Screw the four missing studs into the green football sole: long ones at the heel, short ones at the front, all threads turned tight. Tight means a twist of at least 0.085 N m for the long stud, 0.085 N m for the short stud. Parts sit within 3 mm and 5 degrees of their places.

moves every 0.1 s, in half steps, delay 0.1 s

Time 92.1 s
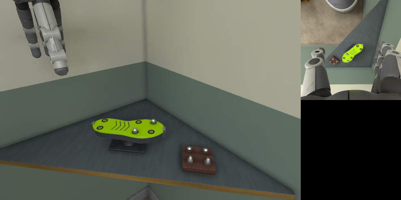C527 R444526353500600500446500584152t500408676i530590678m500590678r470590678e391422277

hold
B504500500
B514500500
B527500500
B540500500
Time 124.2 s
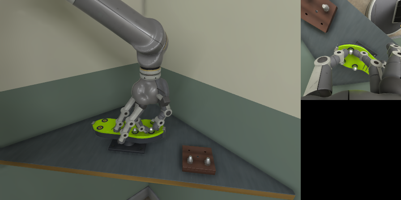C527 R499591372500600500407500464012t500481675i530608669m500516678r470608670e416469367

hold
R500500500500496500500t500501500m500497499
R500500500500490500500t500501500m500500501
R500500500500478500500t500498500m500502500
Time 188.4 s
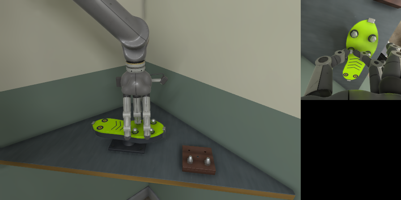C527 R488590387500600500483500401010t500483675i530608670m500517678r470608670e415459361

R500500500500606500500
R498502501500606500500
R500502500500596500500
R500502500500558500500m500496499
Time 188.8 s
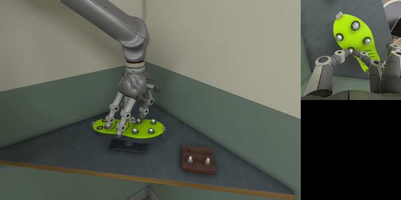C527 R488590387500600500418500443010t500483675i530608670m500516678r470608670e407468366

R500502500500520500500
hold
hold
R500500500500494500500m500497499
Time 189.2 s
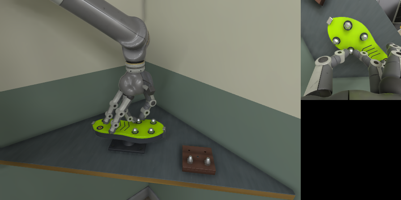C527 R488590387500600500413500451010t500482675i530608670m500516678r470608670e406469367

R500500500500490500500t500501500m500499500
R500500500500480500500t500499500m500501500
R500500500500464500500t500498500m500502500e508492497
R500500500498444501500t500496500m500504500
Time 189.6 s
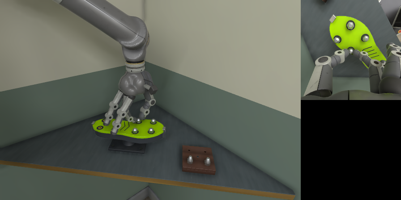C527 R488590387500600500422500437012t500482675i530608670m500517678r470608670e407468366

R500500500498428501500t500495500m500504500
R502500499500414500500
R500500497502404499500i500507495m500503500r500507495
R500498497500400500500t500498500i500512492r500511492
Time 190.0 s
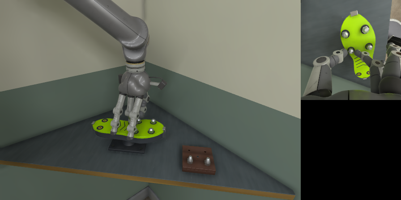C527 R488590387500600500476500403020t500477675i530609669m500521678r470610669e414460362

R500498500500400500500i500513491r500512491
R501500502500400500500t500499501i500509493r500509493
R500500500500402500500i500505495r500506495
R500498500500402500500
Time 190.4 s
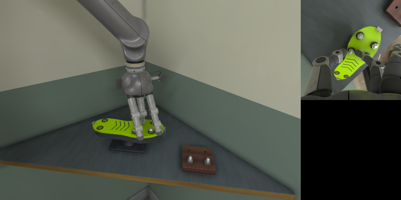C527 R488590387500600500552500414023t500476676i530623659m500522678r470622659e423453357

R500498497500400500500i500503497r500502498
R500498497500400500500
R500500500500402500500i500505496r500501499
R500502500498402501500i500505496
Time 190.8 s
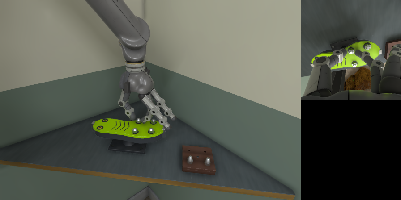C527 R488590387501600500597499475023t500476676i530622659m500522678r470624657e431448351

R500500500498400501500i500503497
R502500499501400502500
R502500499501400502500e533490477
R500500500500400500500i500503497
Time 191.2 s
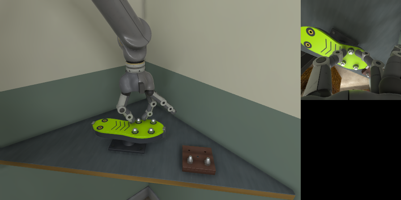C527 R488590387500600500586500551023t500476676i530622659m500522678r470624657e440446345

R498500501500402500500
R500498500500402500500
R502498499500400500500
R500500500500400500500
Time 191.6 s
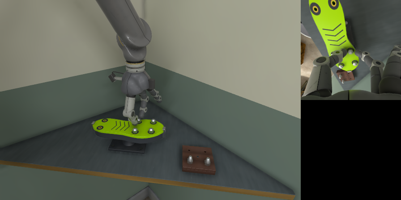C527 R488590387500600500525500597023t500476676i530622659m500522678r470624657e447444340

R500500500500408500500
R500500500500444500500
hold
hold
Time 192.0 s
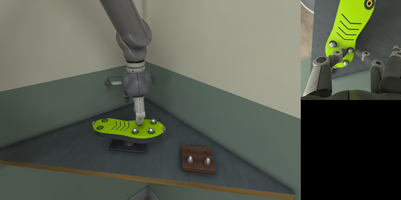C527 R488590387500600500480500598023t500476676i530622659m500522678r470624657e452444337

hold
R502500499498504501500t500506500i500502498m500495500
R502500499500506500500
R500502500500510500500t500506500m500495500
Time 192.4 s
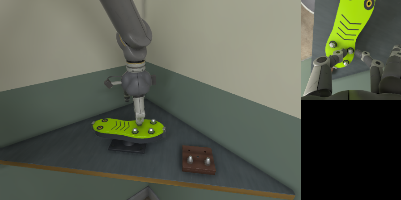C527 R488590387500600500483500599016t500479676i530622660m500519678r470624657e452444337

R499500498500518500500t500506500i500503497m500495500
R500500500500538500500t500500499m500495500
R498502501500560500500t500502499m500499499
R498502501500576500500t500506498i500502498m500493497r500498502
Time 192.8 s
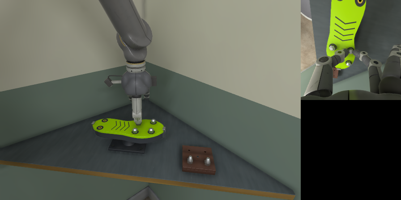C527 R488590387500600500512500599012t500481676i530621660m500516678r470624657e449444339

R500502500500586500500t500511496i500499501m500487494r500493506
R500502500500588500500t500506498i500497502m500493498
R498504501500588500500r500493506e465506527
R498506501500588500500r500495504
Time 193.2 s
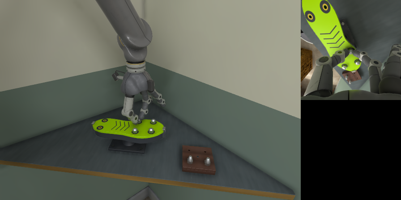C527 R488590387500600500572500570010t500483676i530617663m500516678r470618663e442445344

R498510501500588500500i500496503r500497502
R500510500500580500500i500495504m500493497r500500499
R498510501500572500500r500499500
R498510501500568500500r500498502
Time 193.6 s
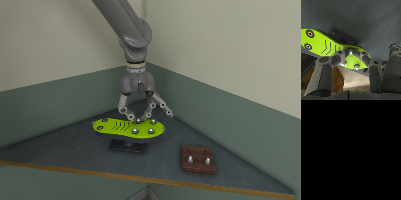C527 R488591387499600500599501515009t500483675i530613666m500516678r470615665e436447348

R500510500500566500500
R500508500499566498500
R498508501499568498500i500500499r500501499
R498510501500568497500r500503497
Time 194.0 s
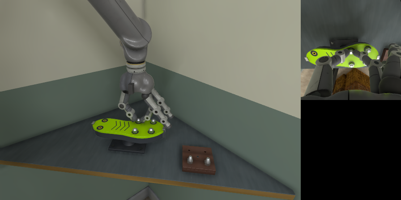C527 R488591387500600500593500463010t500483675i530612667m500517678r470613667e431449352

R500508500500562500500
R500508500500538500500t500503499m500491497r500499501
hold
hold
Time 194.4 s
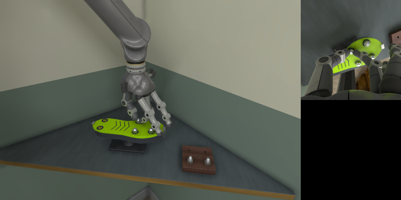C527 R488591387500600500578500437009t500484675i530612666m500517677r470614666e428451354

R500508500500512500500i500500501r500500499
R500508500500530500500e481516514
R500508500499552498500r500500499e471522522
R498508501499570498500m500492498r500499501
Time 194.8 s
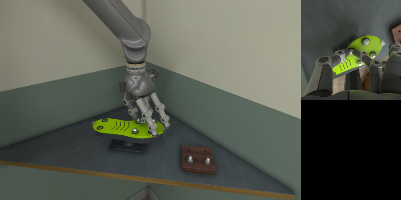C527 R488591387500600500561500421009t500483675i530613667m500516677r470613665e424453356

R498504501500578500500
R497500500498580501500
R497498500498580501500
R497498500500578500500
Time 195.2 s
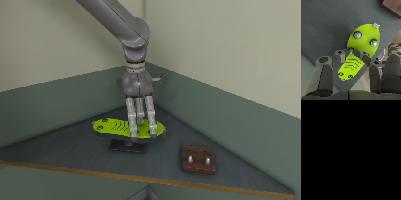C527 R488590387500600500505500400011t500483675i530612667m500517678r470612667e417458360

R497500500500574500500
R498502501500570500500t500504499i500501499
R501502502500568500500
R500502500500566500500
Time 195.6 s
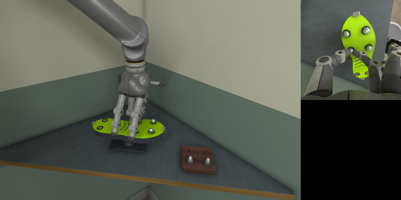C527 R488590387500600500451500413006t500485675i530613667m500514677r470612667e411463364

R500504500500566500500i500499500
R500506500500568500500m500494498
R498510501500568500500
R498514501500562500500e479542519
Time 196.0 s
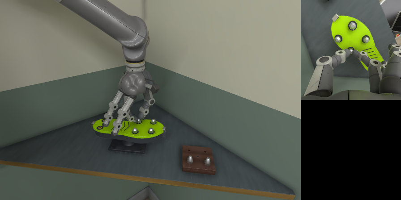C527 R488590387500600500414500449005t500485675i530612667m500513677r470612667e406469367

R500516503500538500500
hold
hold
R499510498498496501500m500496499
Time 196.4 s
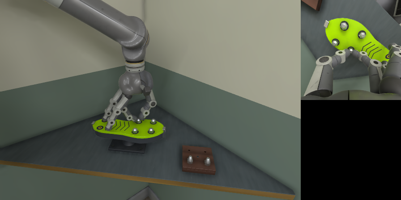C527 R488590387501600500407501464005t500485675i530612667m500513676r470612667e404472368

R499506498498490501500t500501500m500499500
R500504497500478500500t500499500m500501500
R500504497500464500500t500498500m500502500
R500504497498444501500t500496500m500503500
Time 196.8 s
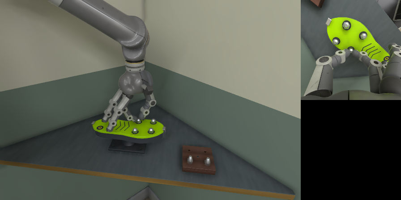C527 R488590388501600500414501450006t500484675i530612667m500514676r470612667e405470367

R500504497498426501500t500495500m500505500
R502502499500414500500t500492501i500506496m500507501r500506496
R502500499500408500500i500509494m500508502r500509493
R500498497500406500500i500509493m500504502r500509493
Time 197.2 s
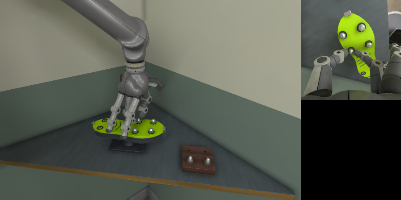C527 R488590387500600500460500408020t500478675i530617663m500521677r470619662e412462364

R499500498500406500500i500507495m500501501
R500500500500406500500r500505496
R502498499500406500500i500503498r500503497
R502498499500406500500i500501499
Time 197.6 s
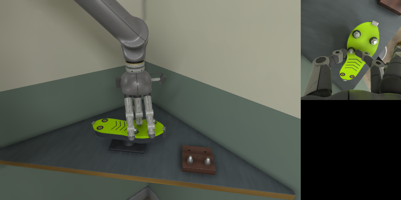C527 R488590387501600500533500405023t500476675i530624657m500523678r470622659e420455358

R500498500498406501500r500503497
R500498500498406501500i500501499r500505496
R500500500501406502500i500503497
R502502499501406502500r500502498e533484477
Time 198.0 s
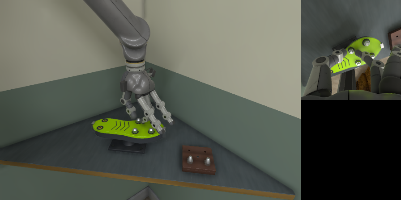C527 R488590387500600500588500452023t500476675i530622659m500522678r470624657e429449353

R502500499500412500500
R498500501500448500500
R500500500500484500500
Ri500504496
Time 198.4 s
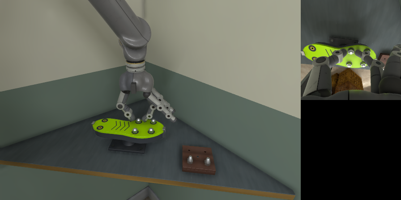C527 R488590387500600500600500493023t500476675i530622659m500522678r470625657e433448350

hold
Rt500503501i500503497m500495500
Rt500504501
Rt500505500m500495500
R500500500500502500500t500506500i500503497m500494500
Rt500506500m500494500
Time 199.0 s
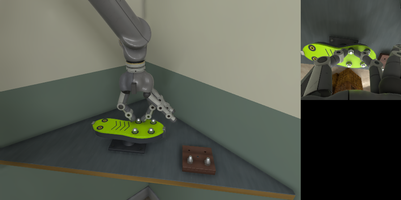C527 R488590387500600500600500492014t500480676i530621660m500518678r470625657e433448350

Rt500505500m500499500
R499502498500502500500t500502499m500495498
R499504498500506500500t500506497i500501499m500488495r500495504
R500506500500508500500t500510495i500497503m500481492r500493506
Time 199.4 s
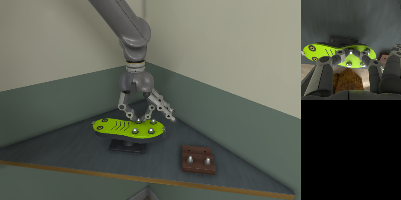C527 R488590387500600500600500490010t500483676i530621661m500516679r470624657e433448350

R500508500500506500500i500493505m500481492r500492506
R499510498500510500500t500506497i500494505m500488495r500492506
R499510498500532500500t500503499m500492498r500492506
R497510500500552500500i500497502r500493505
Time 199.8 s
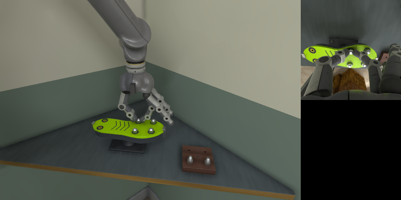C527 R488591387500600500598500481009t500483675i530614666m500515678r470615665e432449351

R497510500500562500500t500504499i500501499r500497502
R497510500498560501500
R498510497498538501500i500501499m500491497r500501499
hold
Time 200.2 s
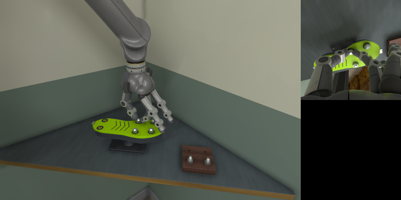C527 R489591388500600500582500443010t500482675i530614666m500516678r470610668e427451354

hold
R494506495t500503499i500499501m500494498
R494500495t500501500i500499500m500498500
R495488494t500499500i500501500m500501500
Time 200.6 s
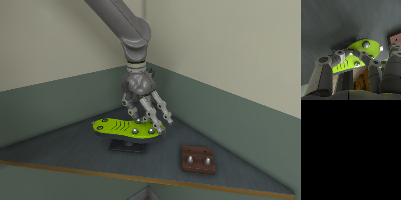C527 R489590388500600500581500441010t500482675i530613666m500516678r470611667e427451354

R498476491t500498500i500501499m500502500
R512468486t500496500m500503500
R530472477t500492500i500505496m500508500r500506496
R545482466500492500500i500512491r500510493
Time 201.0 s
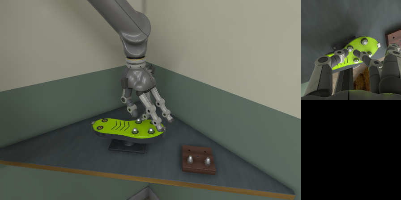C527 R490585385500600500581500441015t500480676i530610669m500518679r470611667e428447351

R555490456500482500500i500511491r500510492
R563496447500468500500i500508493r500507494
R571498441500452500500i500505496r500505496
R577498436500436500500i500505496
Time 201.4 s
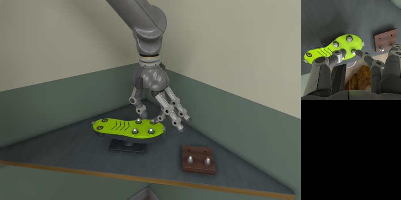C527 R503583375500600500591500458027t500474676i530620661m500524678r470622659e440445345

R579500435500424500500i500504496
R578502434500418500500
R576506438500416500500i500503497
R563524447500416500500i500503497e568516464
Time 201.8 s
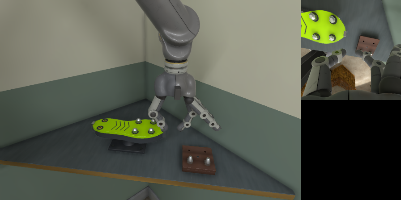C527 R520584360500600500599500516027t500474676i530621660m500524678r470625657e457445334

R550542460500420500500
R527552477500430500500
R512550489500444500500
R502538496500462497500i500503497
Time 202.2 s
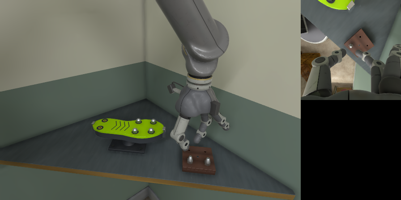C527 R529593353499600500574501567027t500474676i530621661m500524678r470624657e469451329

R500526500500478497500
R500516500
R500510500500498500500i500503497
R498506501
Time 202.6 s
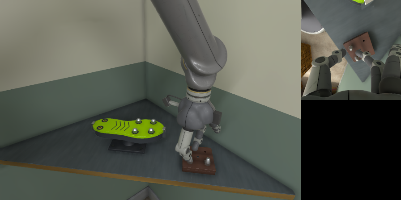C527 R530598352500600500563500578027t500474676i530619662m500524678r470624657e471453329

Ri500503497
Ri500503497
R500500500i500503497
Ri500503497
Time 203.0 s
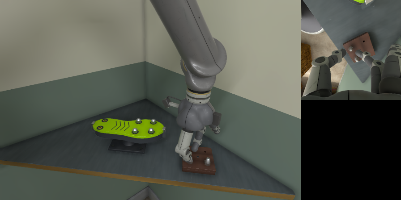C527 R530599353500600500563500578027t500474676i530616664m500524678r470624657e471453329

Ri500504496
R500502500
R500508500i500506495
R500514500
R500518500
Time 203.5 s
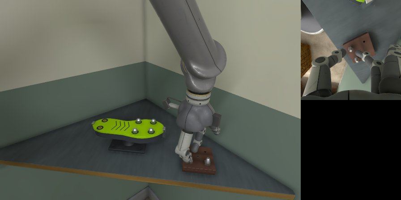C527 R530601353500600500563500578027t500474676i530617664m500524678r470624657e472454330

R500520500i500505496
R500518500i500505496
R500514500i500505496
R502508499i500504496
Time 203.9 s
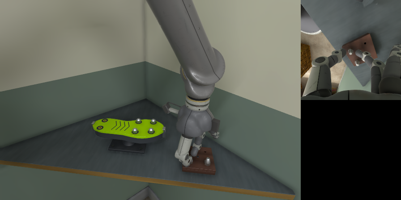C527 R530605353500600500563500578027t500474676i530622660m500524678r470624657e474457330

R500504497
R499502498
hold
hold
Rt500504500m500494499
